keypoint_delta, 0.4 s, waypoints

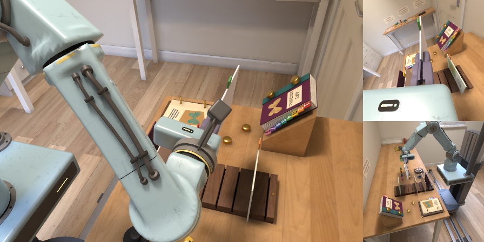R 39 344 388, 40 5 92, 91 13 -40, 2. Base. Camera 611, -4 66 75, 100 6 0

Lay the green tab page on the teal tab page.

R429537623570446458555457457
